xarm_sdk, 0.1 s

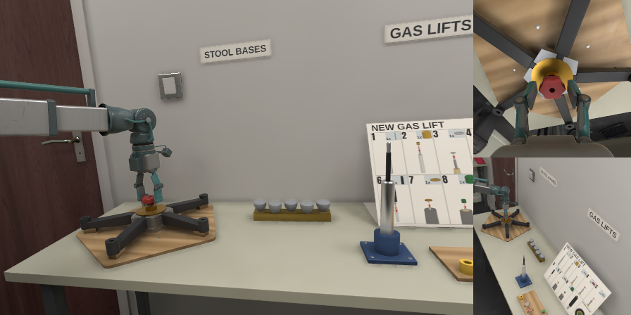R 367 -575 97, 0 0 -100, -73 -69 0, 55. Base. Camera -498 -563 343, 93 -32 -17, -33 -94 -7
arm.set_servo_cartesian([366.7, -575.5, 97.1, 180.0, 0.0, -46.6])
arm.set_gripper_position(490)
base.move(0.0, 0.0, 0.0)

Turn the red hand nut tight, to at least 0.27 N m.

arm.set_servo_cartesian([366.7, -575.5, 97.2, 180.0, 0.0, -39.9])
base.move(-0.1, -0.2, 0.0)
